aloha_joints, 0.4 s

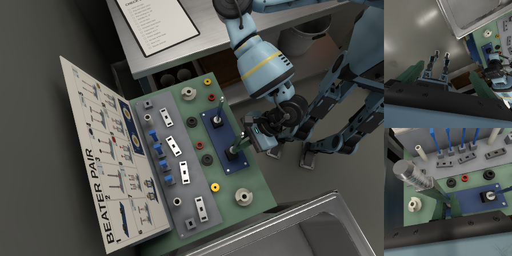R joints 61 72 -81 125 26 -85 111, 391 -431 901, 41 -46 -79, -75 -66 0, 12. L joints 118 0 -71 85 -74 110 -90, 360 -61 1255, 0 0 -100, 0 -100 0, 110. Torso joints 503. Base. Camera 623 -480 1629, -31 -13 -94, -34 94 -1
[2.060, 0.002, -1.238, 1.478, -1.290, 1.920, -1.567, 1.00, 1.062, 1.261, -1.406, 2.178, 0.454, -1.487, 1.937, 0.11, 0.503, 0.000, 0.000, 0.000]

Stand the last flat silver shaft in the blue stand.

[2.059, 0.002, -1.237, 1.479, -1.290, 1.920, -1.567, 1.00, 1.026, 1.234, -1.420, 2.136, 0.411, -1.457, 1.959, 0.00, 0.503, 0.000, 0.000, 0.000]
